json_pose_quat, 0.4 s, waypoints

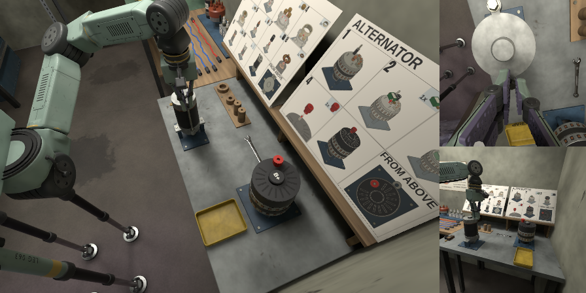R 627 99 209, 0 0 -100, 98 -20 0, 6. Base. Camera 562 -398 679, 17 54 -82, 93 -35 -4
{"arm": {"position": [0.627, 0.099, 0.209], "rotation": [0.001, -0.774, -0.633, 0.000], "gripper": 0.006}, "base": [0.000, 0.000, 0.000]}

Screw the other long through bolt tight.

{"arm": {"position": [0.626, 0.099, 0.209], "rotation": [0.000, -0.971, -0.237, 0.004], "gripper": 0.000}}
